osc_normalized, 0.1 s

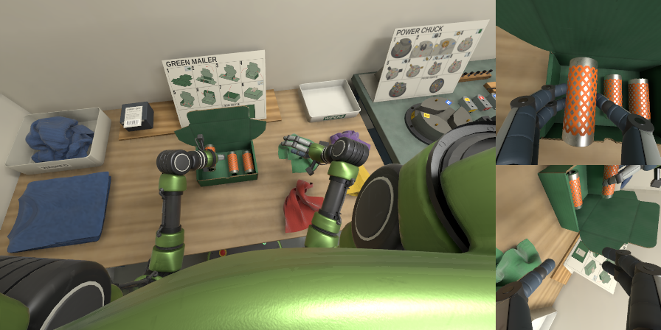R 433 -255 961, 65 61 -45, 12 51 85, 70, tips 0 -44 145, 12 43 146, -12 43 147. L 475 60 914, 46 -4 -88, -9 -100 -1, 33, tips 0 29 145, 12 -23 146, -12 -20 146. Base. Camera 92 -14 1626, 41 -9 -91, -21 -98 0

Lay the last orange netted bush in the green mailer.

[0.000, 0.000, 0.000, 0.000, 0.000, 0.000, -0.10, 0.000, 0.000, 0.000, 0.000, 0.000, 0.000, 0.000, 0.000, 0.000, 0.006, -0.005, -0.134, 0.000, 0.000, 0.000, 0.70, 0.000, 0.000, 0.000, 0.000, 0.000, 0.000, 0.000, 0.000, 0.000, 0.000, 0.000, 0.000]
